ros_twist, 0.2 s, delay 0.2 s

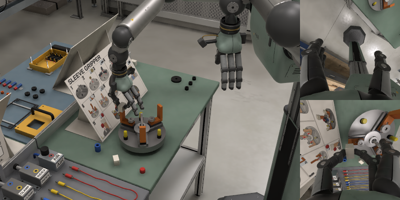R 631 -127 156, -1 0 -100, -82 57 1, 15, tips 0 -17 144, 23 79 145, 0 15 146, -23 78 145. L 311 131 439, 0 0 -100, 0 -100 0, 126, tips 0 76 145, 23 -74 147, 0 -74 147, -23 -74 147. Base. Camera 697 1175 1119, -11 -80 -59, -99 14 -1

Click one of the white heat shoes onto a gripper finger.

right_twist: {linear: {x: -0.001, y: -0.001, z: -0.032}, angular: {x: 0.00, y: 0.00, z: 0.00}}
right_gripper: {position: 0.000}
right_thumb: {thumb_x: 0.000, thumb_y: 0.005, thumb_z: -0.004}
right_index: {index_x: 0.000, index_y: 0.000, index_z: 0.000}
right_middle: {middle_x: 0.000, middle_y: -0.006, middle_z: -0.007}
right_ring: {ring_x: 0.000, ring_y: 0.000, ring_z: 0.000}
left_twist: {linear: {x: -0.004, y: 0.002, z: 0.001}, angular: {x: 0.00, y: 0.00, z: 0.00}}
left_gripper: {position: 0.126}
left_thumb: {thumb_x: 0.000, thumb_y: 0.000, thumb_z: 0.000}
left_index: {index_x: 0.000, index_y: 0.000, index_z: 0.000}
left_middle: {middle_x: 0.000, middle_y: 0.000, middle_z: 0.000}
left_ring: {ring_x: 0.000, ring_y: 0.000, ring_z: 0.000}
cmd_vel: {linear: {x: 0.000, y: 0.000}, angular: {z: 0.00}}
